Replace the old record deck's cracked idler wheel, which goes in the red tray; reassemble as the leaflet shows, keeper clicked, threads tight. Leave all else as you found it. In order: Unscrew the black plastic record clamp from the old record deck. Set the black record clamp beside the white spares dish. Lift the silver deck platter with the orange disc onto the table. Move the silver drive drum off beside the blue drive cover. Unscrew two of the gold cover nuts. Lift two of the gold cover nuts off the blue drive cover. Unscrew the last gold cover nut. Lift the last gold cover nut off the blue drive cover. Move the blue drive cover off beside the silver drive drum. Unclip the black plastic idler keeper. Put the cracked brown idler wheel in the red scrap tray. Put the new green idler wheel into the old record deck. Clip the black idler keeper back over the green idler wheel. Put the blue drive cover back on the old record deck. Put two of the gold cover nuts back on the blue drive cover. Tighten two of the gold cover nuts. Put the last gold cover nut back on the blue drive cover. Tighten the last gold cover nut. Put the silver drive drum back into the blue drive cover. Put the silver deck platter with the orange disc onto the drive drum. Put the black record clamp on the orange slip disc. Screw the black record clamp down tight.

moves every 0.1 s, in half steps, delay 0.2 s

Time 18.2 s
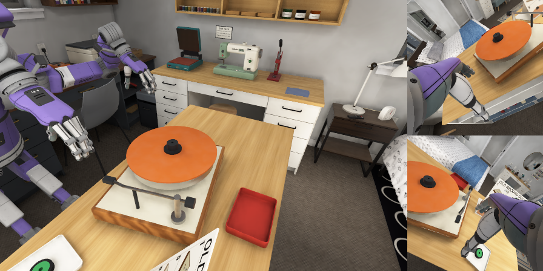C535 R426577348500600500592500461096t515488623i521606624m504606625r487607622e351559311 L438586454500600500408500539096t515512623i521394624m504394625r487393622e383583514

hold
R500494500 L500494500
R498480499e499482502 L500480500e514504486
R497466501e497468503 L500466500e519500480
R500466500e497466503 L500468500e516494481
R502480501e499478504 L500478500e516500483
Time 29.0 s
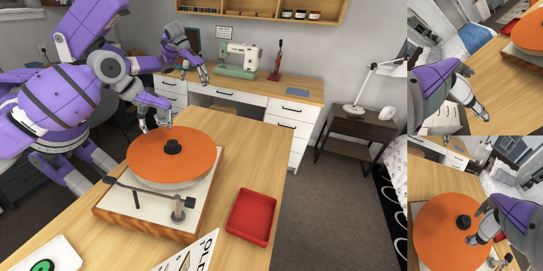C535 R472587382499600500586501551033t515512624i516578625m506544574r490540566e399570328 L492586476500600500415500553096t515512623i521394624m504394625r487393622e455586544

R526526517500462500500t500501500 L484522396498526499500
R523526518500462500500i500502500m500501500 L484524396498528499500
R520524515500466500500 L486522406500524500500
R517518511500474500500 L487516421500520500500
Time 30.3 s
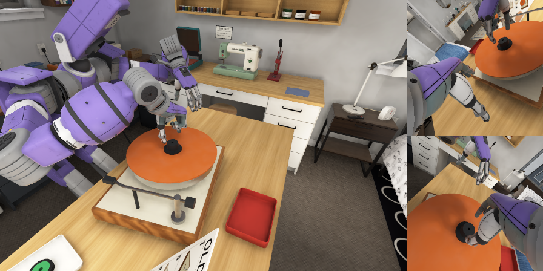C535 R480596387500600500557500582036t515512624i515581625m506544574r490540566e410576332 L486594441500600500435500576096t515512623i521394624m504394625r487393622e468591519

R500528500
R498514499
R500506500
hold
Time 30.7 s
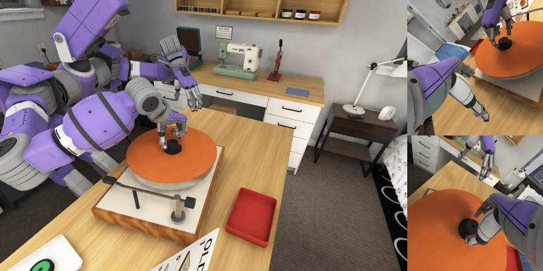C535 R480603387499600500557500582036t515512624i515581625m506544574r490540566e409579332 L486594441500600500435500576096t515512623i521394624m504394625r487393622e468591519

R500500500
R499500497
R491500485
R481500477501500498500
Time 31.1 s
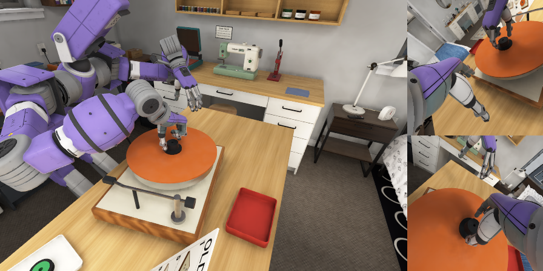C535 R480603387499600500557500582036t515512624i515581625m506544574r490540566e408579332 L486594441500600500435500576096t515512623i521394624m504394625r487393622e468591519

R474500485
R473500498
R470500499i500495500
R471500491i500493500
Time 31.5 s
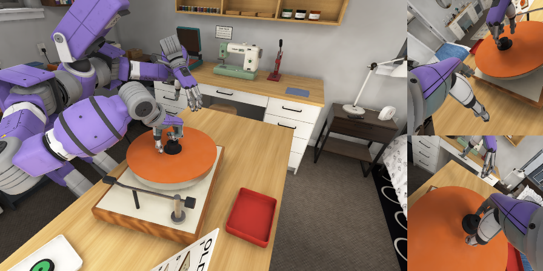C535 R476603384501600501557499582038t515512624i514586625m506544574r490540566e403580329 L486594441500600500435500576096t515512623i521394624m504394625r487393622e468591519

R476500479i500492500
R485500472i500491500
R498500467i500490500e483492493
R510500465i499491500
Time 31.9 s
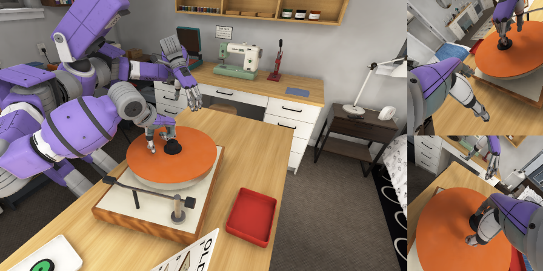C535 R471603382500600501556499583038t515512624i516586625m506544574r490540566e398580327 L486594441500600500435500576096t515512623i521394624m504394625r487393622e468591519

R521500470
R527502481i497501500
R530502490i497504500
R530500499i497507500
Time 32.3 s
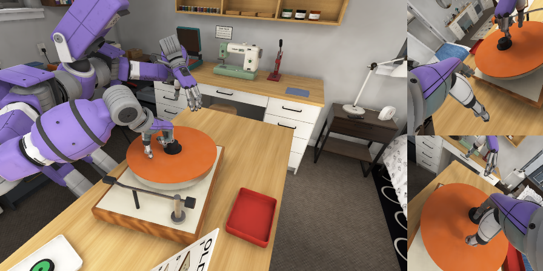C535 R472603376500600501556499583031t515512624i516572625m506544574r490540566e398579327 L486594441500600500435500576096t515512623i521394624m504394625r487393622e468591519

R530500510i498510500
R526500521i499512500
R516502530i499514501
R503500536i500515501
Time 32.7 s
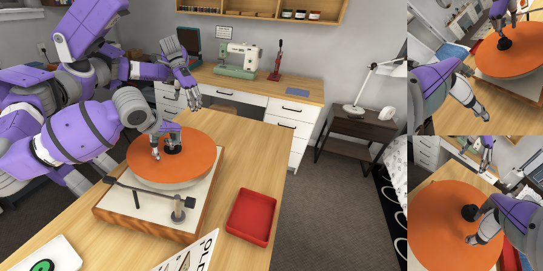C535 R478603376500600501557499582031t515512624i514571625m506544574r490540566e403579329 L486594441500600500435500576096t515512623i521394624m504394625r487393622e468591519

R489500537i501511500
R482500529
R475500518i502499500
R474500511i501496500
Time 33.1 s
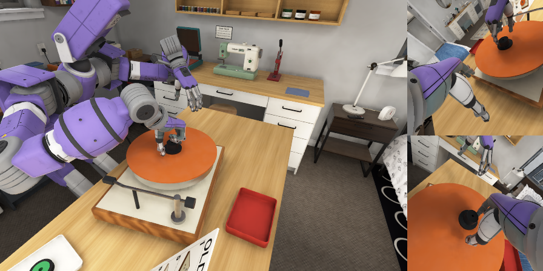C535 R479603382500600500557500582039t515512624i513589625m506544574r490540566e405579330 L486594441500600500435500576096t515512623i521394624m504394625r487393622e468591519

R473500502i501494500
R473500493i501492500
R478498480i500492501
R485500472i500492501
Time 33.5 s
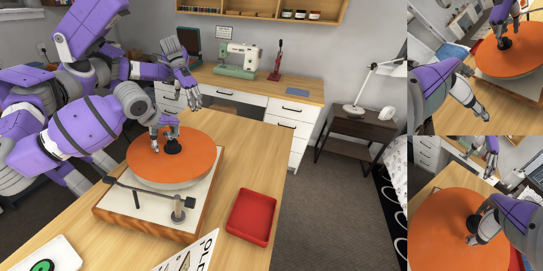C535 R473603384501600500557499582039t515512624i515587625m506544574r490540566e401579328 L486594441500600500435500576096t515512623i521394624m504394625r487393622e468591519

R498500467i500491500
R509502467i499492500
R521502470i498494499
R528502479i497500500e511492504
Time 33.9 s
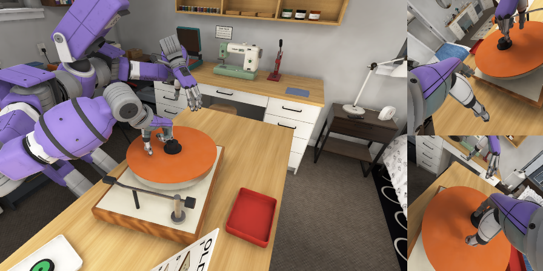C535 R470602380500600501556499583035t515512624i518579626m506544574r490540566e397580327 L486594441500600500435500576096t515512623i521394624m504394625r487393622e468591519

R532500491i497504500
R532500500i497507500
R530502510i497510500
R527502519i498513501
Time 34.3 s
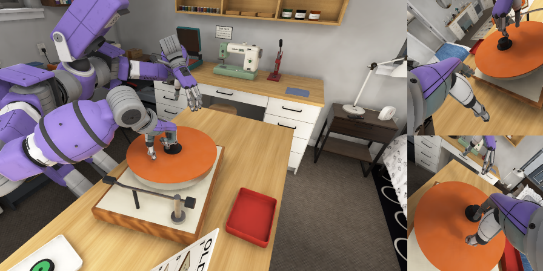C535 R475602375500600501556499583030t515512624i515571625m506544574r490540566e401579328 L486594441500600500435500576096t515512623i521394624m504394625r487393622e468591519

R516502530i499515501
R503502536i499515500
R489502537i501510500
R482500527i502503500
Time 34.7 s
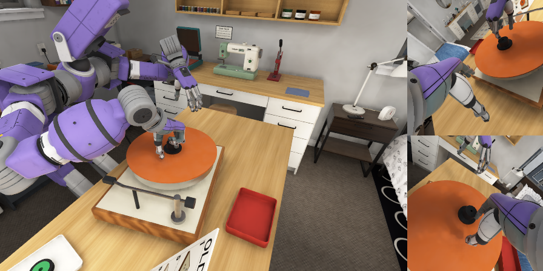C535 R480602379501600501557499582036t515512624i513582625m506544574r490540566e405579330 L487594441500600500435500576096t515512623i521394624m504394625r487393622e468591519

R477500519i502499500
R475500509i501495500
R471500501i501493500
R473500493i501491500
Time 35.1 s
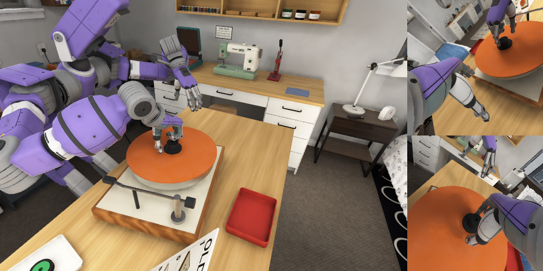C535 R476603384500600500557499582040t515512624i514589625m506544574r490540566e403579329 L486594441500600500435500576096t515512623i521394624m504394625r487393622e467591519

R480500481i501492500
R486500471i500491500
R498500467i499491500
R509500467i498492500
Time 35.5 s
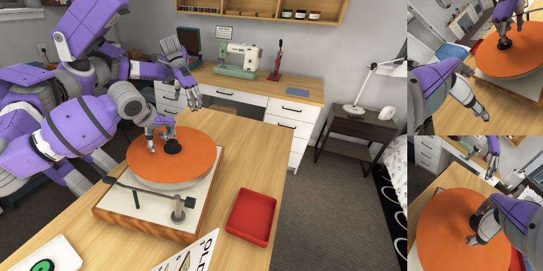C535 R471603382500600501556499583038t515512624i516585625m506544574r490540566e398579327 L486594441500600500435500576096t515512623i521394624m504394625r487393622e467591519

R521500470
R528502479
R532502489i498504500
R532500500i498507501
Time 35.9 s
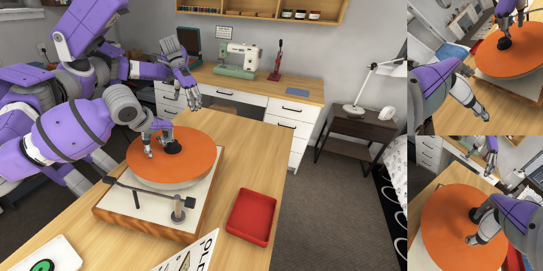C535 R472602376500600501556499583031t515512624i516573625m506544574r490540566e398579327 L486594441500600500435500576096t515512623i521394624m504394625r487393622e468591519

R530500510i498510501
R526502521i498512501e526492510
R516502530i499514500
R505502536i500515500
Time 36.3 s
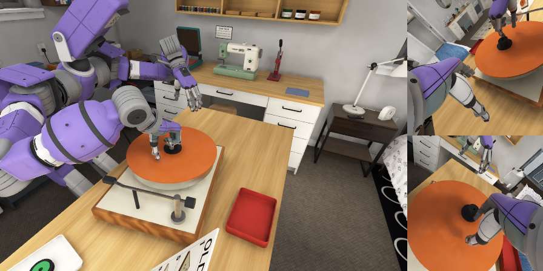C535 R478602376500600501557499582031t515512624i514572625m506544574r490540566e403579329 L486594441500600500435500576096t515512623i521394624m504394625r487393622e468591519

R489500539i501512500
R482500529
R488500514i502500500
Ri501495500
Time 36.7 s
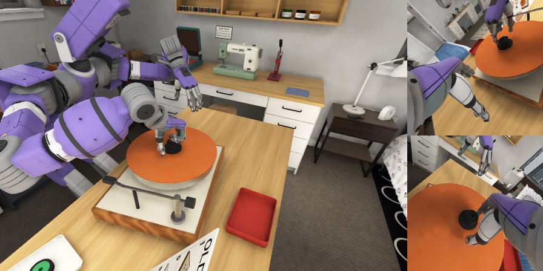C535 R479602383500600500557500582039t515512624i514589625m506544574r490540566e405579330 L486594441500600500435500576096t515512623i521394624m504394625r487393622e468591519

Ri500493500
Ri500493500
Ri500493500
Ri501493500
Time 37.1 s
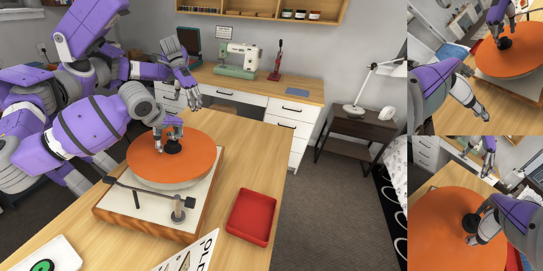C535 R478602384500600501557499582038t515512624i515586625m506544574r490540566e405579330 L486594441500600500435500576096t515512623i521394624m504394625r487393622e468591519

R496500499i501492500
R486500503i501491500
R475500503
R469500496497500501500i501490500
R471500486i501489500
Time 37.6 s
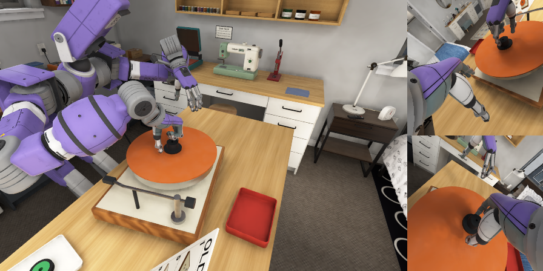C535 R476602384500600501557499582038t515512624i515585625m506544574r490540566e403579329 L487594441500600500435500576096t515512623i521394624m504394625r487393622e468591519

R477500476500500500500i500489500
R489500470i499490500
R500500468i499494499
R512500470
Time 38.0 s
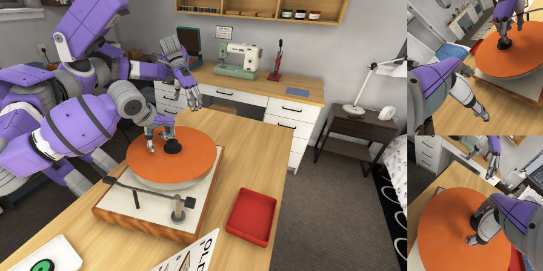C535 R471602382500600500556500583034t515512624i517578626m506544574r490540566e398579327 L486594441500600500435500576096t515512623i521394624m504394625r487393622e468591519

R521500476i498502500
R524500484i498505500
R529500492i498508501
R532502502i498509501
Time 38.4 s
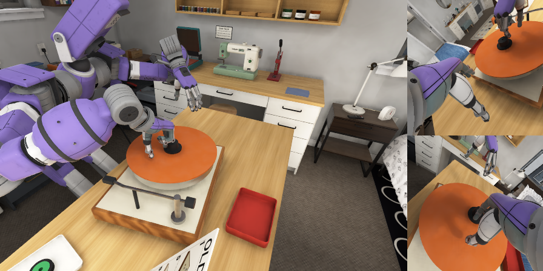C535 R473602376500600500556500583031t515512624i516571625m506544574r490540566e399579327 L486594441500600500435500576096t515512623i521394624m504394625r487393622e468591519

R530502512i498512501
R523502522i499513500
R513502533i500514500
R501502535i501510500
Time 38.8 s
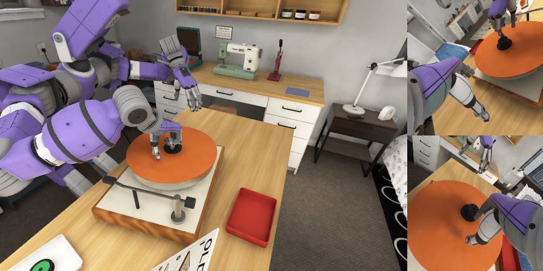C535 R479602376500600500557500582033t515512624i514575625m506544574r490540566e404579329 L486594441500600500435500576096t515512623i521394624m504394625r487393622e468591519

R488502530e502494501
R479500524i502499500
R476498516i501497500
R475500509i501496500
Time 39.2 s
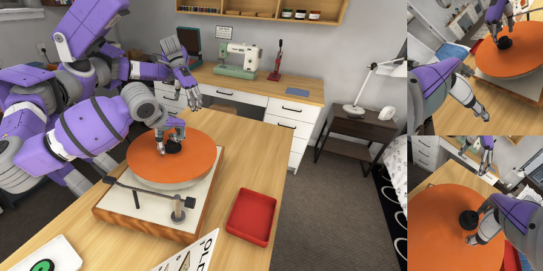C535 R478602383500600500557500582039t515512624i514588625m506544574r490540566e405579330 L486594441500600500435500576096t515512623i521394624m504394625r487393622e468591519

R472500500i501495500
R474500490i501495500
R480500479i500495500
R490500472i499495500
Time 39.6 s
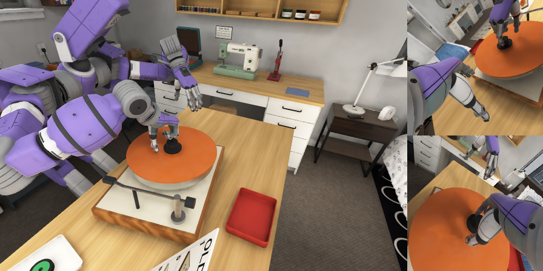C535 R473602384500600500557500583038t515512624i516585625m506544574r490540566e400579328 L486594441500600500435500576096t515512623i521394624m504394625r487393622e468591519

R501500470i499495500
R512502470
R521502474
R527502481i497501500
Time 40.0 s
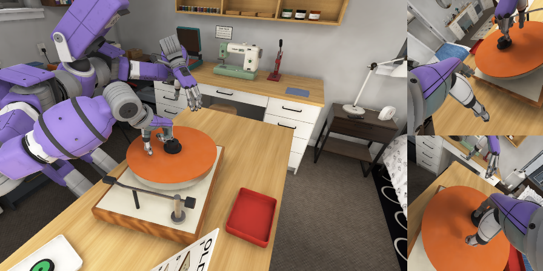C535 R471602379500600500556500583034t515512624i517579625m506544574r490540566e398579327 L486594441500600500435500576096t515512623i521394624m504394625r487393622e468591519

R532504489i496504500
R534506501i497506500
R530504512i498508501
R523504522i499509501
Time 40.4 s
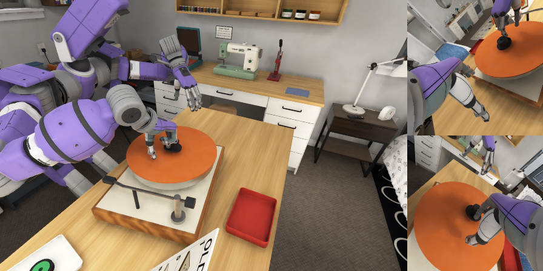C535 R476602375501600501556499583032t515512624i515574625m506544574r490540566e401579328 L486594441500600500435500576096t515512623i521394624m504394625r487393622e468591519

R511502530i500508500
R501500530e511492504
R491500529
R488500525i502499500
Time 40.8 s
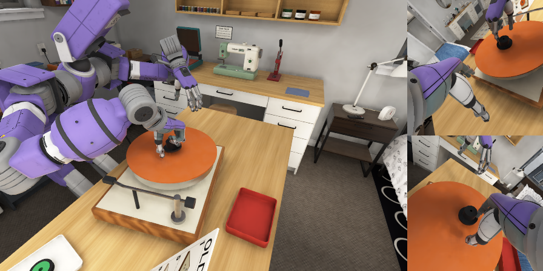C535 R480602380500600500557500582037t515512624i513585625m506544574r490540566e405579330 L486594441500600500435500576096t515512623i521394624m504394625r487393622e468591519

R499500523i502498500
R511502522i501497500
R512506518i500497500
R508510512
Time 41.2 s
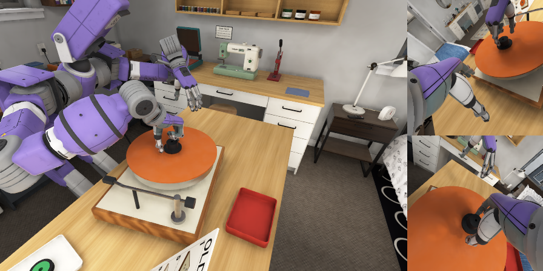C535 R479602385500600500557500582037t515512624i515584625m506544574r490540566e407579331 L486594441500600500435500576096t515512623i521394624m504394625r487393622e468591519

hold
Ri500499500
hold
hold
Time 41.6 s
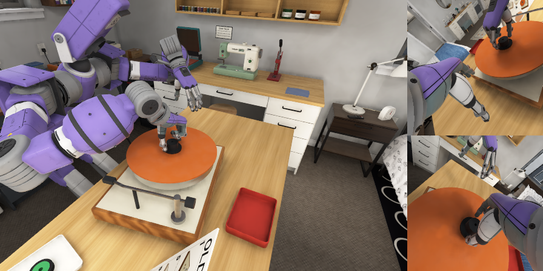C535 R480604387500600500557500582036t515512624i515581625m506544574r490540566e408579332 L486594441500600500435500576096t515512623i521394624m504394625r487393622e468591519

R500502500t500503500i500496500
Rt500504500i500495500
Rt500504500i500495500
Rt500504500i500495500
Rt500504500i500495500
Rt500504500i500495500
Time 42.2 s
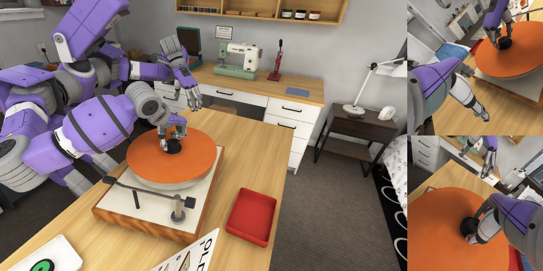C535 R480604387500600500556500583029t515516624i515576625m506544574r490540566e408579332 L486594441500600500435500576096t515512623i521394624m504394625r487393622e468591519

Rt500504500i500495500
Rt500504500i500495500
Rt500504500i500495500
Rt500505500i500498500
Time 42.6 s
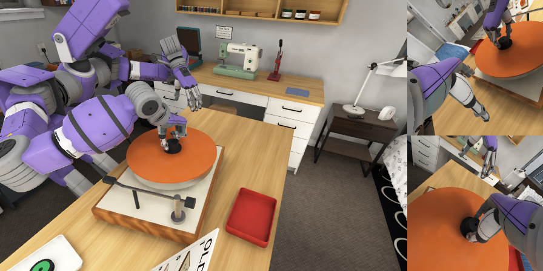C535 R480604387500600500557500583022t515520624i515570625m506544574r490540566e408579331 L486594441500600500435500576096t515512623i521394624m504394625r487393622e468591519

Rt500503499i500496499
Rt500508498i501491498m500500498r500500498
Rt501513497i502485496m500500497r500500497
Rt501514497m500500497r500500497
R500498500500492500500t501515497i502485496m500500497r500500497
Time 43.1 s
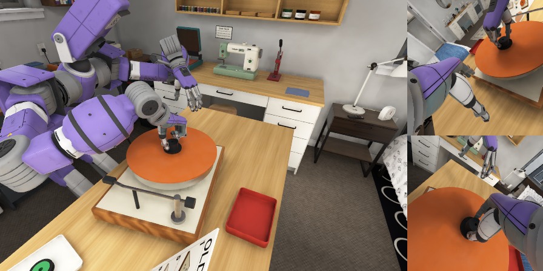C535 R480604387500600500557500583019t515523624i515568625m506544573r490540565e408579332 L486594441500600500435500576096t515512623i521394624m504394625r487393622e468591519

R500498500500470500500m500500497r500500497
R500500500500450500500m500500497r500500497
R501500498500442500500m500500497r500500497
R500498500500444500500
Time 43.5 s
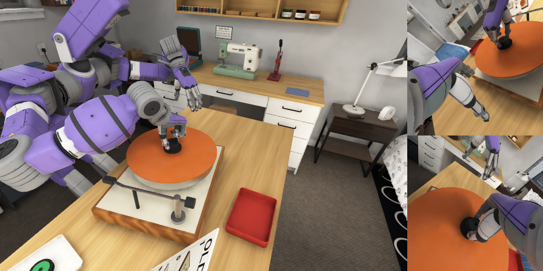C535 R480604387500600500544500590018t515523624i515568625m506544569r490540561e411580333 L486594441500600500435500576096t515512623i521394624m504394625r487393622e468591519

R500498500500456500500m500500497r500501498e532492522
R500496500499470502500
R500488500497484501500m500500497r500501498
R500480500
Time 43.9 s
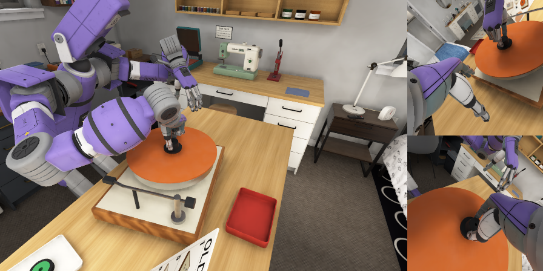C535 R480603387500600501508499600018t515523624i515568625m507544566r490541558e418580338 L486594441500600500435500576096t515512623i521394624m504394625r487393622e468591519

R501464498500500500500
R497456492500504500500m500501499r500502499
R489468478500510500500
R480486458500518500500
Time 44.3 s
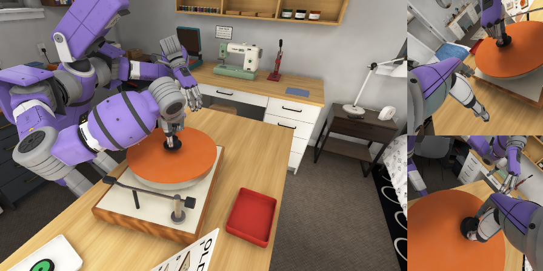C535 R480598387500600500504500600018t515523624i515568625m507544563r490542556e419576339 L486594441500600500435500576096t515512623i521394624m504394625r487393622e468591519

R469494432500530500500
R462498413500536500500
R457500403500540500500e407500454
R455500398500542500500e404496459
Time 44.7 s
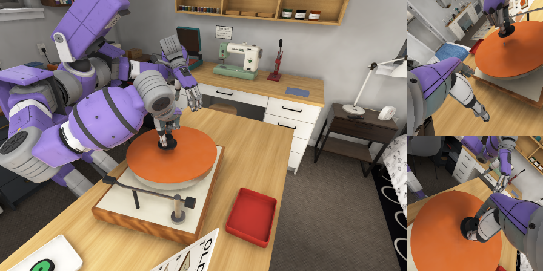C535 R475594376500600500521500598018t515523624i515568625m507545563r490543556e408577331 L486594441500600500435500576096t515512623i521394624m504394625r487393622e468591519

R455498398500542500500e409494468
R454500400500542500500
R454500400500542500500
R456500400499542502500
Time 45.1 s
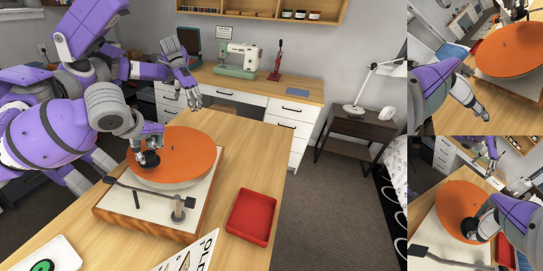C535 R466595354500600500550500587018t515523624i515568625m507545563r490543556e388576324 L486594441500600500435500576096t515512623i521394624m504394625r487393622e468591519

R456502400499542502500
R457510403500540500500
R462530413500536500500
R467556426499530502500
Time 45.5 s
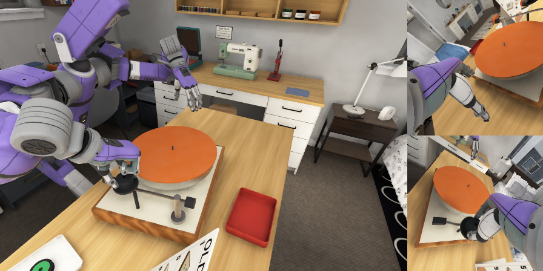C535 R456595332500600500574500567018t515523624i515568625m507545563r490543556e372576322 L486594441500600500435500576096t515512623i521394624m504394625r487393622e468591519

R478580452498520499500
R488596476498510499500
R495606491
R499606497
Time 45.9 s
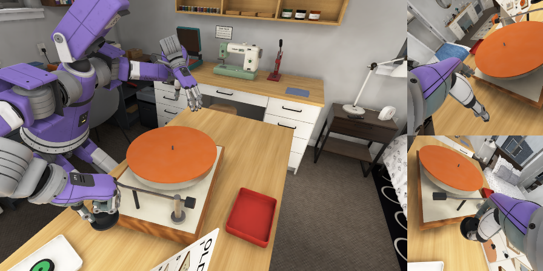C535 R450609319500600500586500551018t515523624i515568625m507545563r490543556e361576323 L486594441500600500435500576096t515512623i521394624m504394625r487393622e468591519

R500598500
R500582500
R500552500
R500530500
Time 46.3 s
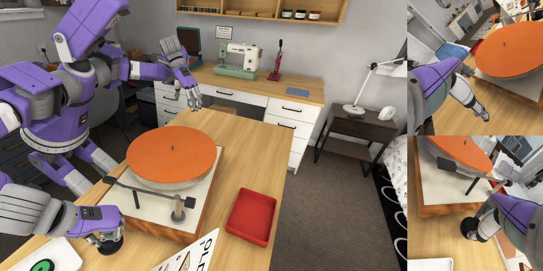C535 R450630318499600500586501551018t515523624i515568625m507545563r490543556e360578323 L486594441500600500435500576096t515512623i521394624m504394625r487393622e468591519

R500510500
hold
hold
R500500500t501509498i501490498
